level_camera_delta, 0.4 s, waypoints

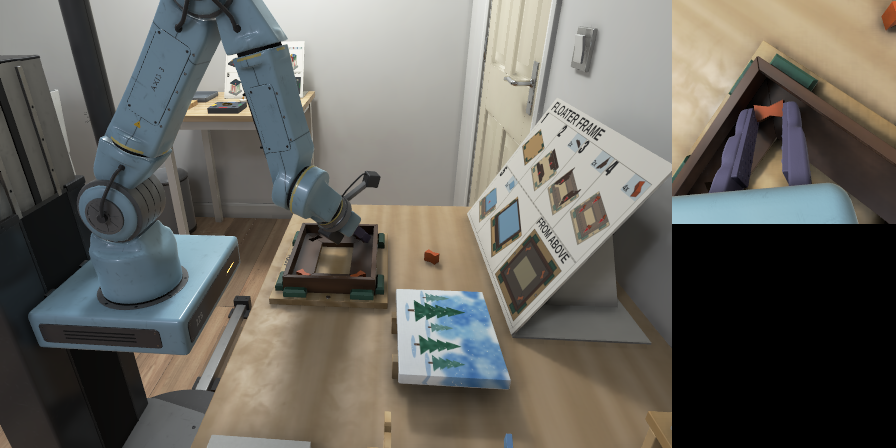R 42 410 778, 55 71 45, 63 1 -78, 23. Camera 1249, -1 44 90, 100 3 0

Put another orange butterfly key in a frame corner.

R500502500500500500515
